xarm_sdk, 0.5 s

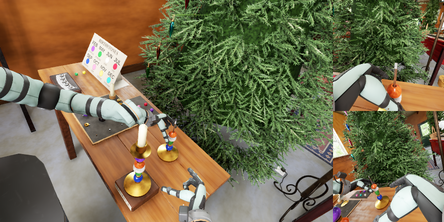R 432 -175 184, 0 93 -37, 100 0 0, 61, tips 13 -11 103, 13 89 104, 5 36 63. L 575 5 128, 35 -62 -70, -87 -50 0, 55, tips 12 8 104, 13 -81 105, 5 -36 62. Base. Camera 172 -323 662, 56 52 -64, 76 -63 15
right.set_servo_cartesian([432.5, -175.0, 183.6, 179.9, -68.1, 89.9])
right.set_gripper_position(638)
right.move_thumb(12.8, -10.6, 103.2)
right.move_index(13.0, 88.8, 103.9)
right.move_middle(4.8, 36.2, 63.1)
left.set_servo_cartesian([574.6, 5.0, 127.7, 179.8, -45.6, -60.1])
left.set_gripper_position(575)
left.move_thumb(12.4, 8.5, 103.8)
left.move_index(12.5, -80.9, 105.0)
left.move_middle(4.7, -36.4, 61.9)
base.move(0.0, 0.0, 0.0)

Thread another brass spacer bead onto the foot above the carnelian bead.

right.set_servo_cartesian([432.3, -174.6, 183.8, 179.8, -68.0, 90.0])
right.set_gripper_position(637)
right.move_thumb(12.6, -10.3, 103.3)
right.move_index(13.6, 89.0, 104.2)
right.move_middle(4.8, 36.2, 62.9)
left.set_servo_cartesian([529.7, 74.0, 120.8, 179.6, -44.5, -58.4])
left.set_gripper_position(344)
left.move_thumb(12.7, -4.6, 95.1)
left.move_index(13.7, -60.6, 91.8)
left.move_middle(4.7, -36.4, 62.1)
base.move(0.1, -0.1, 0.0)
